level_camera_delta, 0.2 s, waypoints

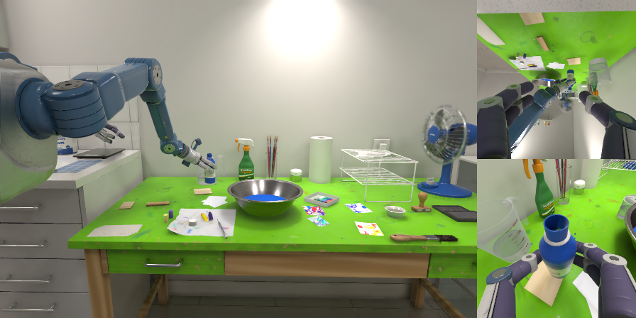R -136 296 1249, 60 57 56, 66 4 -75, 39, tips 0 -27 145, 12 30 147, -12 30 146. L -517 150 1192, 80 59 -8, 10 0 99, 70, tips 0 44 145, 12 -43 147, -12 -43 147. Camera 419, 0 20 98, 100 0 0

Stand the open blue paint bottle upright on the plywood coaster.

R476513515496494499485t500533484i500470489m500471490 L500501500500501499500i500500500m500500500
